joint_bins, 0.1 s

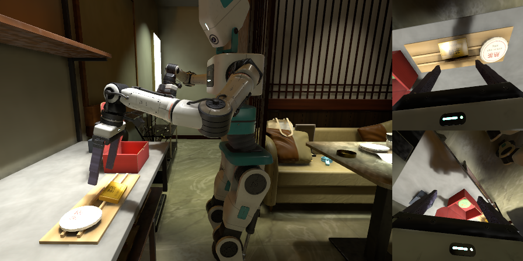R joints 89 63 -77 134 86 -82 35, 393 -180 217, 28 20 -94, -59 81 0, 128. L joints 48 53 -43 94 61 -88 21, 543 352 98, 26 -3 -96, 10 99 0, 111. Torso joints 388. Base. Camera 303 1023 373, -9 -97 -21, -100 9 1

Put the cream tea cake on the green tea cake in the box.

128 128 128 128 128 128 128 255 127 135 128 120 134 135 116 222 128 128 128 128
